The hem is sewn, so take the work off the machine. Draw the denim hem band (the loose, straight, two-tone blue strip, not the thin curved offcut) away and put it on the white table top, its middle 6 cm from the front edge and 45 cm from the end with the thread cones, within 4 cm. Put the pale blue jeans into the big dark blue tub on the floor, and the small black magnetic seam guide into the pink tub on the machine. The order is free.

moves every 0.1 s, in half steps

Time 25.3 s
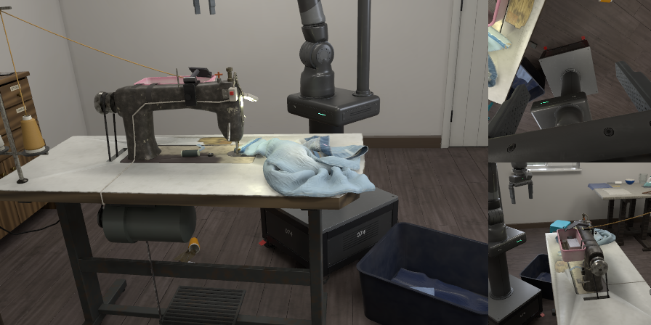C522 R462530718500600500446500584110e557478748

R500500500500500500497
R508508493500498500500
R518518480500496500490
R537536461500490500500
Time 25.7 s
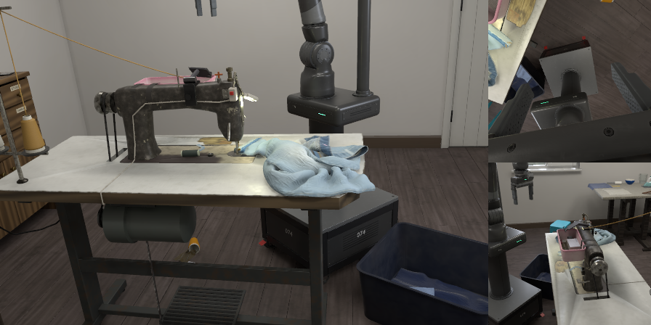C522 R464533716500600500444500583100e559478749

R554558439500486500492
R569570426500484500500
R572574422500482500493
R574574424500482500500
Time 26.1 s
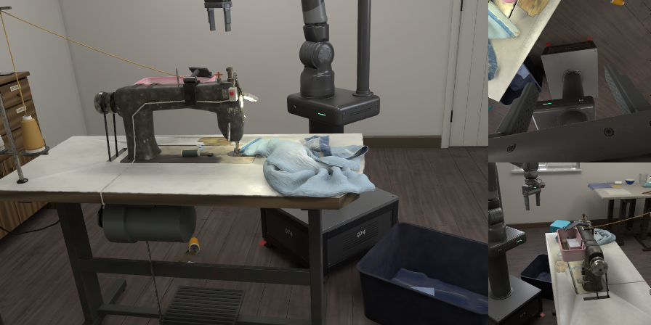C522 R478547700500600501434500575085e564477749

R572576424500482500492
R572574422498482501500
R572574422497480499493
R574574422499480498500
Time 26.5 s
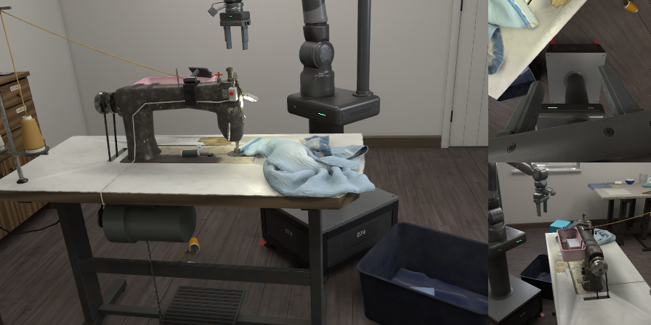C522 R493563684500600500425500566070e566477748

R572576422500482500493
R572576422498482501500
R570576425498482501495
R560584431500484500500
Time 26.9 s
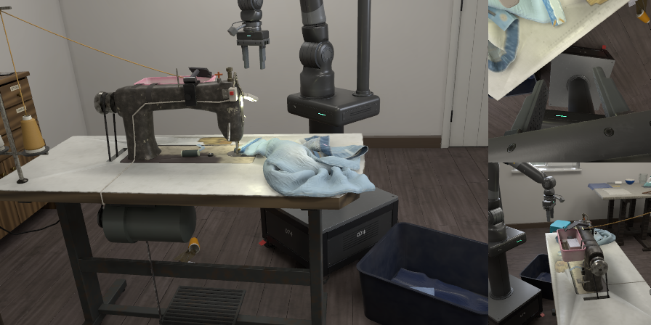C522 R507580668500600500417499555058e562478742

R546594438499486498500
R523604453499490498500
R501610468498494501500
R484612480498496501500
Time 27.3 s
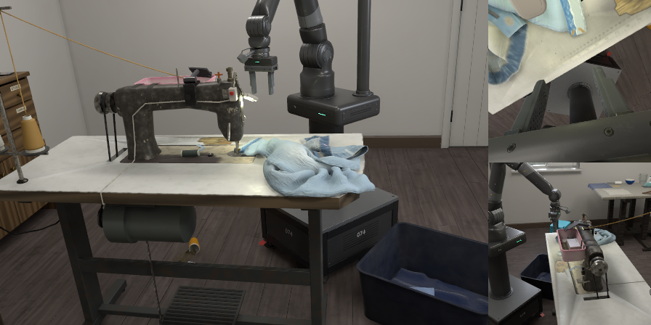C522 R510602659500600500413500550058e552482730

R475608490
R475590496
R480564499
R489536498
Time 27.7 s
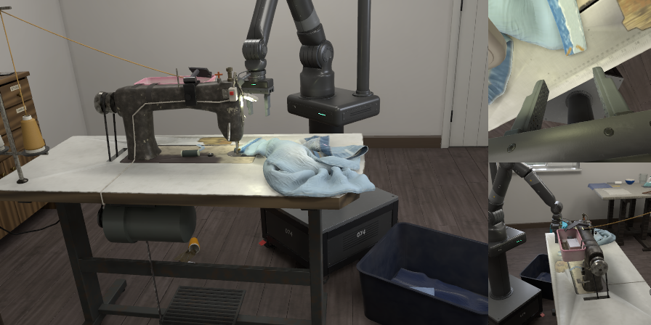C522 R506619658500600500413500549058e541488720

hold
hold
hold
R500502500
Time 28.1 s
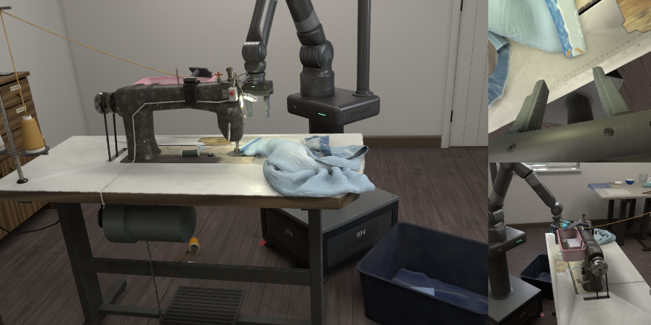C522 R506620658500600500413500549058e540489719

R498512501
R496524501500500500497
R494546500
R492564501
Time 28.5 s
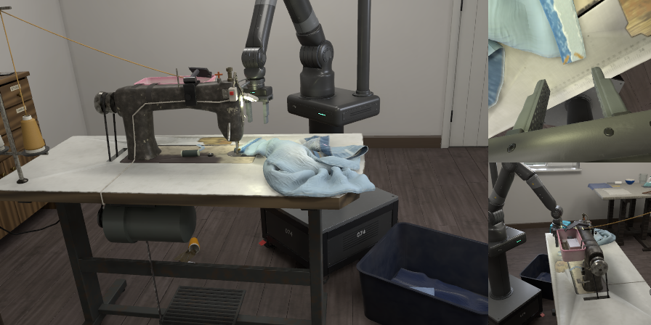C522 R505627658500600500413500549055e537491716

R492574501
R492568501
R496554500
R497538499
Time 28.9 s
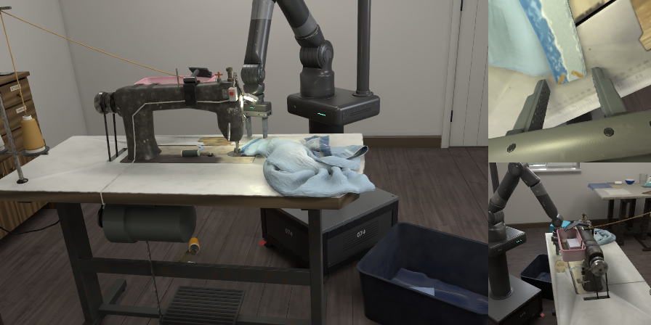C522 R503640658500600500413500549055e531498709

R500524500
R500516500
hold
R500506500500500500460
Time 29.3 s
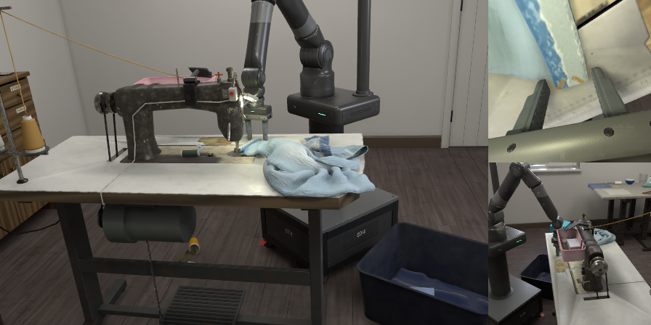C522 R503642658500600499413500549055e529500707

R501506502500500500460
R501506502502500499460
hold
R499504503503500501460
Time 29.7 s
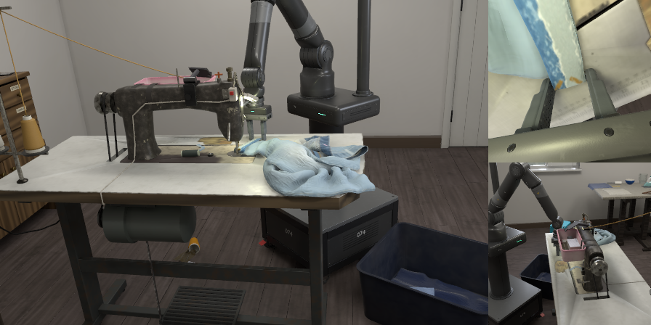C522 R503642658501600499413501549036e529500707

R499506503501500502460
hold
hold
hold
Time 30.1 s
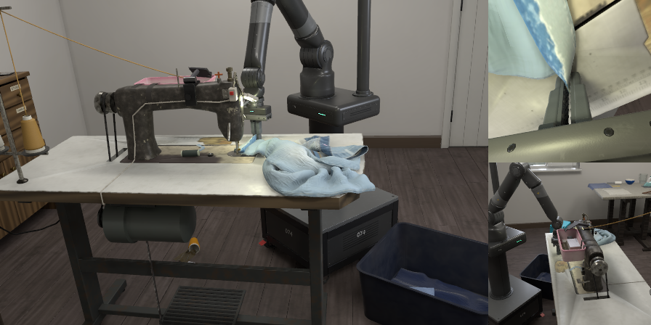C522 R503642658500600499413500549005e529500707

hold
hold
hold
hold
R506500504
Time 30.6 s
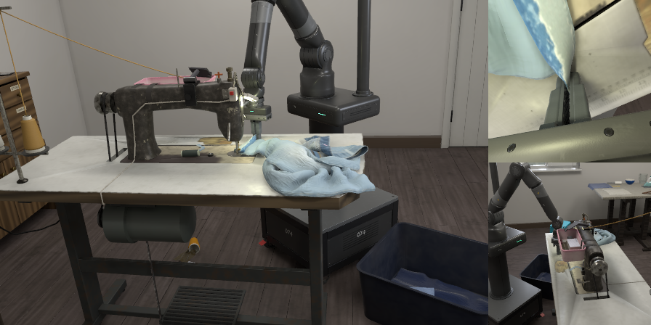C522 R503642658500600500413500549004e529500707

R510494509
R514488520
R515482531
R522484541
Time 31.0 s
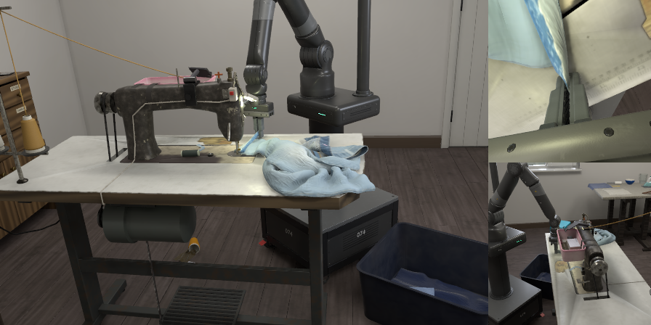C522 R506640662500600499413500549004e531497710

R524488549
R521492550501490502500
R510494552500476504500
R486492531492456512500
